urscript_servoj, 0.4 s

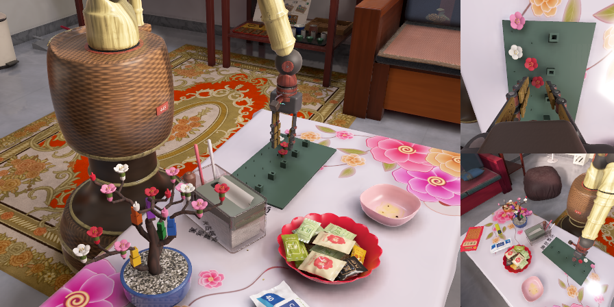R joints -20 40 42 78 0 19 -71, 545 185 64, -1 0 -100, 100 0 -1, 39. Torso joints 68. Base. Camera 1082 -1112 855, -42 75 -51, 87 49 -1
servoj([-0.3438, 0.7033, 0.7350, 1.3691, 0.0062, 0.3399, -1.2333])
rq_move(180)
set_torso([0.068])
set_base([0.000, 0.000, 0.0000])

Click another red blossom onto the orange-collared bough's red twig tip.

servoj([-0.3407, 0.7018, 0.7360, 1.3707, 0.0082, 0.3382, -1.2377])
